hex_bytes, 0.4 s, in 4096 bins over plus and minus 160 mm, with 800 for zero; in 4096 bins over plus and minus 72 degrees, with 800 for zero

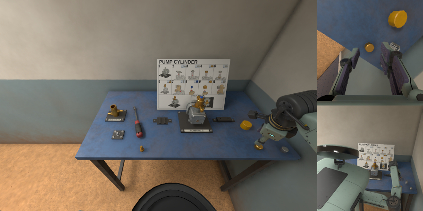R 435 438 269, 28 94 20, 66 -34 67, 46. Base. Camera 532, 0 69 73, 100 0 0

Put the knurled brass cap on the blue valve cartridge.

6977E291D8017E672F9EB800800800
